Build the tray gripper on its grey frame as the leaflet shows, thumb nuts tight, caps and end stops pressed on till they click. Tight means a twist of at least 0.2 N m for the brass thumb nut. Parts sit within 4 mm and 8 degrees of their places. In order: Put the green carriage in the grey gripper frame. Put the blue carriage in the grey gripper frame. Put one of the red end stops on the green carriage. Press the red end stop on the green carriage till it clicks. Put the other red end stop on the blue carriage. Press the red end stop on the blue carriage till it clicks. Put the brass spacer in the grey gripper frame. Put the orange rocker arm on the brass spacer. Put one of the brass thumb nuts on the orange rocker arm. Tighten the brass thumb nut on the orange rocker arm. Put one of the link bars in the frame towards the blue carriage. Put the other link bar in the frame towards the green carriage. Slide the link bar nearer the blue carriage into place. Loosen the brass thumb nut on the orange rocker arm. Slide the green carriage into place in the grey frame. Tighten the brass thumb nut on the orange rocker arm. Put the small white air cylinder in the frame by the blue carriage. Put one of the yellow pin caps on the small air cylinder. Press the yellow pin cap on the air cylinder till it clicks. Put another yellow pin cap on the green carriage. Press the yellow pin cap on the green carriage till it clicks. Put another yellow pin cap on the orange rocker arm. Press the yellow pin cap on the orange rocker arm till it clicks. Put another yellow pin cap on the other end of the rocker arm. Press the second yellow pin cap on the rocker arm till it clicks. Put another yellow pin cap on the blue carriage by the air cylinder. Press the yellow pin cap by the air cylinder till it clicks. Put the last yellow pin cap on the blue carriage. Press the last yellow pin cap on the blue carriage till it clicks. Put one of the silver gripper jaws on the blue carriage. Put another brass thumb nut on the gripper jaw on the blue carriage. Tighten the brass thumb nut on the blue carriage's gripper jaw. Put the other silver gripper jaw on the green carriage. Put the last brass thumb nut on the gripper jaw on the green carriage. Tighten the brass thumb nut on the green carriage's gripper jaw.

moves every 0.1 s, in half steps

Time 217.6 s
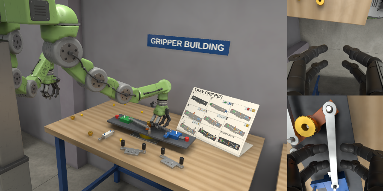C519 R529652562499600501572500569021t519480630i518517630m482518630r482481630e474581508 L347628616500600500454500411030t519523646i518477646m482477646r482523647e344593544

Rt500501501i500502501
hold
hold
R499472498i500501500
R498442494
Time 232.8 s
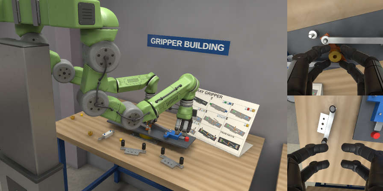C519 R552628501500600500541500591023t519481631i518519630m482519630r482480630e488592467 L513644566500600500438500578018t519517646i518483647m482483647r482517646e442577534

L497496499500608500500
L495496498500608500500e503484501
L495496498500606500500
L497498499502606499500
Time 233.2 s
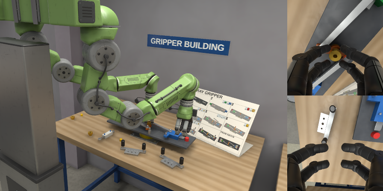C519 R552628500500600500541500591023t519481631i518519630m482519630r482480630e488592467 L513643566500600500513500599018t519517646i518483647m482483647r482517646e442574535

L497500499500608500500
L497498499500608500500
L497496499500608500500
L495498498500606500500
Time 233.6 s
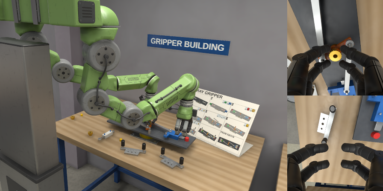C519 R552628501500600500541500591023t519481631i518519630m482519630r482480630e488592467 L513643566500600500581500559018t519517646i518483647m482483647r482517646e442573535

L496498500500606500500
L496500500500606500500
L497500499499606498500
L497500499499606498500
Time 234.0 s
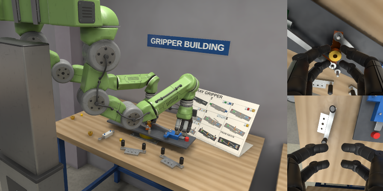C519 R552628500500600500541500591023t519481631i518519630m482519630r482480630e488592467 L513643566500600500599500484018t519517646i518483647m482483647r482517646e442571535

L496500500502608499500
L496500500502608499500
L497500499500608500500
L497498499500606500500
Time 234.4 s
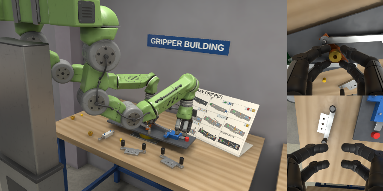C519 R552628500500600500541500591023t519481631i518519630m482519630r482480630e488592467 L513644566500600500557500418018t519517646i518483647m482483647r482517646e442569535

L496500500500606500500
L495502498500606500500
L497498499500600500500
L497498499500564500500
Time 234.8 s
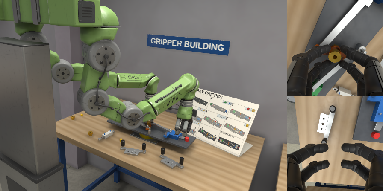C519 R552628501500600500541500591023t519481631i518519630m482519630r482480630e488592467 L513644566500600500487500401018t519517646i518483647m482483647r482517646e443566535

hold
hold
L495498498
hold
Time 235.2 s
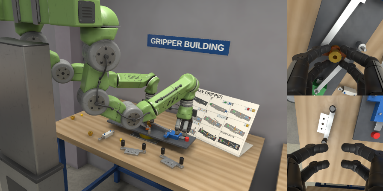C519 R552628501500600500541500591023t519481631i518519630m482519630r482480630e488592467 L513644566500600500483500401018t519517646i518483647m482483647r482517646e443566535

hold
L496500500t500498500i500503500m500504499r500498500
L496502500500492500500t500496500i500505500m500506499r500496500
L497500499500454500500m500506500r500496500
L497498499500414500500t500496500i500505500m500505500r500496500
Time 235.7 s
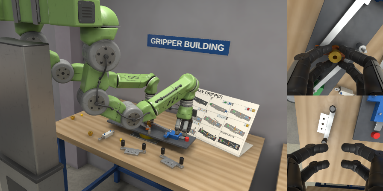C519 R552628500500600500541500591023t519481631i518519630m482519630r482480630e488592467 L513645566500600500497500400011t519514646i518487647m482488646r482514646e443566535

L497498499499394498500t500496500i500505500m500504500r500496500
L496498500499390498500t500496500i500505500m500505500r500496500
L496500500500390500500t500496500i500505500m500505500r500496500
L496498500500390500500t500496500i500505500m500499500r500496500
